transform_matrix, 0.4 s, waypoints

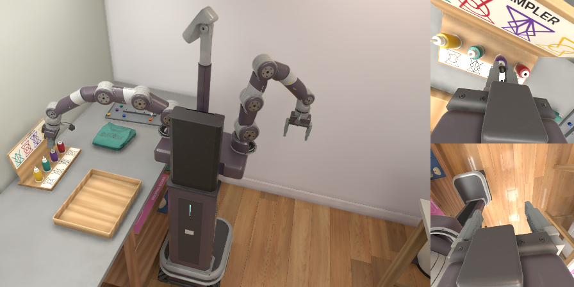R 168 -426 280, 0 0 -100, 0 -100 0, 94. L -115 777 124, -8 27 -96, 96 28 0, 17. Base. Camera -1284 -295 1316, 76 14 -63, 24 -97 7
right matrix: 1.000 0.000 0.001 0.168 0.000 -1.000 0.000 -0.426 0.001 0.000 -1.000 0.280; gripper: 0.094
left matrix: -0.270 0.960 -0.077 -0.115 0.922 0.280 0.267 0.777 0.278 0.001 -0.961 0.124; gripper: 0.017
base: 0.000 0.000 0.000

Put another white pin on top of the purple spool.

right matrix: 1.000 0.000 -0.001 0.168 0.000 -1.000 0.001 -0.426 -0.001 -0.001 -1.000 0.280
left matrix: -0.270 0.959 -0.082 -0.117 0.920 0.282 0.271 0.777 0.283 -0.002 -0.959 0.124; gripper: 0.011
